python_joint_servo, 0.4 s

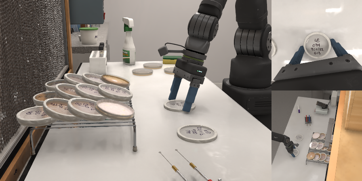R joints -44 24 117 -20 26 48, 351 270 16, 28 6 -96, 22 -98 0, 92. Camera 537 1129 304, -6 -96 -28, -100 7 -1
arm.servo_j([-0.764, 0.410, 2.043, -0.346, 0.462, 0.838])
arm.gripper.move(0.092)

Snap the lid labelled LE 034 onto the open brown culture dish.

arm.servo_j([-0.755, 0.386, 2.034, -0.332, 0.487, 0.811])
arm.gripper.move(0.078)
